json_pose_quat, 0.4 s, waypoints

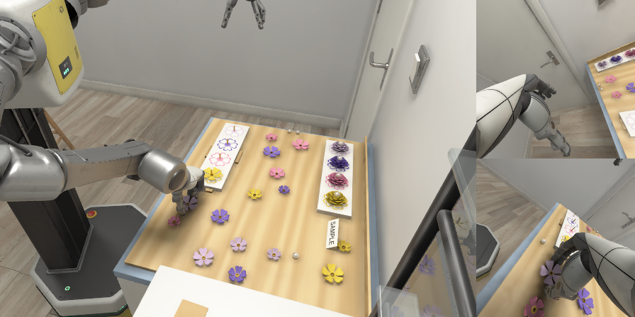R 450 -313 31, 0 1 -100, 41 91 1, 52, tips 13 14 134, 26 82 136, 7 83 135, -10 43 70. L 643 189 335, 0 0 -100, -100 0 0, 104, tips 9 10 133, 25 -112 135, 6 -113 135, -11 -113 131. Base. Camera 524 -952 702, 8 77 -64, 100 -9 1
{"right": {"position": [0.450, -0.313, 0.031], "rotation": [0.001, -0.210, -0.978, -0.005], "gripper": 0.052, "thumb": [0.013, 0.014, 0.134], "index": [0.026, 0.082, 0.136], "middle": [0.007, 0.083, 0.135], "ring": [-0.010, 0.043, 0.070]}, "left": {"position": [0.643, 0.189, 0.335], "rotation": [0.000, 0.707, -0.707, -0.002], "gripper": 0.104, "thumb": [0.009, 0.010, 0.133], "index": [0.025, -0.112, 0.135], "middle": [0.006, -0.113, 0.135], "ring": [-0.011, -0.113, 0.131]}, "base": [0.000, 0.000, 0.000]}

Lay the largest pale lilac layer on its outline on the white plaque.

{"right": {"position": [0.466, -0.279, 0.074], "rotation": [-0.003, -0.270, -0.963, -0.005], "gripper": 0.049, "thumb": [0.012, 0.017, 0.134], "index": [0.026, 0.081, 0.136], "middle": [0.007, 0.082, 0.135], "ring": [-0.011, 0.043, 0.068]}, "left": {"position": [0.642, 0.189, 0.336], "rotation": [0.000, 0.707, -0.707, -0.001]}}
